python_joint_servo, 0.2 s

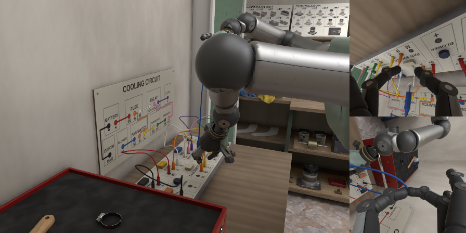R joints 110 66 -88 121 -32 34 96, 482 -64 455, 12 90 -41, 6 41 91, 0, tips 0 -9 128, 23 78 145, 0 6 131, -23 78 145. L joints 101 27 -115 120 -39 -20 40, 489 -37 120, 31 -45 -83, 73 67 -9, 24, tips 0 22 144, 23 -103 129, 0 -20 146, -23 -102 129. Torso joints 725. Base. Camera 337 843 544, 27 -92 -29, -96 -29 1
right.servo_j([1.927, 1.154, -1.533, 2.114, -0.553, 0.588, 1.676])
right.gripper.move(0.000)
right.move_thumb(0.000, -0.009, 0.128)
right.move_index(0.023, 0.078, 0.145)
right.move_middle(0.000, 0.006, 0.131)
right.move_ring(-0.023, 0.078, 0.145)
left.servo_j([1.771, 0.469, -2.012, 2.099, -0.682, -0.341, 0.693])
left.gripper.move(0.024)
left.move_thumb(0.000, 0.022, 0.144)
left.move_index(0.023, -0.103, 0.129)
left.move_middle(0.000, -0.020, 0.146)
left.move_ring(-0.023, -0.102, 0.129)
torso.move(0.725)
base.move(0.000, 0.000, 0.000)

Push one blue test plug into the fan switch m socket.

right.move_thumb(0.000, -0.002, 0.124)
right.move_index(0.023, 0.077, 0.145)
right.move_middle(0.000, -0.006, 0.123)
right.move_ring(-0.023, 0.078, 0.144)
left.gripper.move(0.025)
left.move_index(0.023, -0.102, 0.129)
left.move_middle(0.000, -0.021, 0.146)
